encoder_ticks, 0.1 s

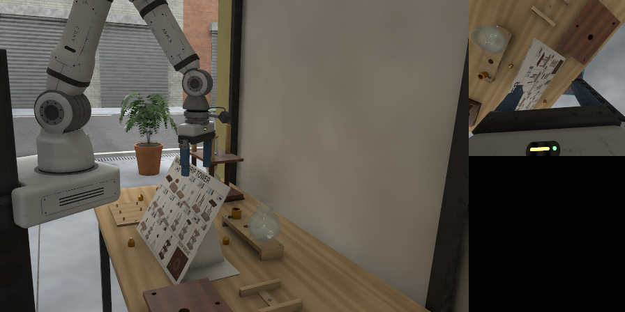R joints 60 15 133 0 33 20, 247 -315 1031, 0 0 -100, -98 -18 0, 100. Torso joints 599. Base. Camera -512 -984 1293, 79 57 -22, 59 -81 3
2725,2213,3562,2053,2418,2275,100,599,0,0,2048

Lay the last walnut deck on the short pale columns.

2820,2240,3552,2045,2397,2291,100,599,0,0,2048
